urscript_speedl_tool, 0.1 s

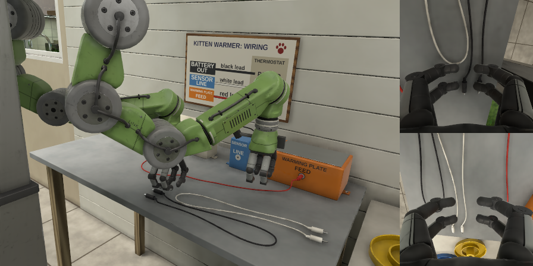R 186 365 750, 1 100 0, 42 -1 91, 35, tips 18 -25 131, 18 25 131, -18 25 130, -18 -25 130. L -71 433 806, 6 98 -19, -51 -13 -85, 23, tips 18 19 131, 18 -20 131, -18 -20 131, -18 21 130. Base. Camera 466, 1 30 95, 100 -5 0

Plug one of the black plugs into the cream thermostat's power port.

speedl(in_tool([0.000, 0.000, 0.000, 0.00, 0.00, 0.00]), a=5) # right
rq_move(186) # right
set_thumb([0.000, 0.000, 0.000]) # right
set_index([0.000, 0.000, 0.000]) # right
set_middle([0.000, 0.000, 0.000]) # right
set_ring([0.000, 0.000, 0.000]) # right
speedl(in_tool([-0.022, -0.010, 0.080, 0.00, 0.00, 0.00]), a=5) # left
rq_move(215) # left
set_thumb([0.000, 0.021, -0.005]) # left
set_index([0.000, 0.000, 0.000]) # left
set_middle([0.000, 0.000, 0.000]) # left
set_ring([0.000, 0.010, 0.000]) # left
set_base([0.000, 0.000, 0.00])
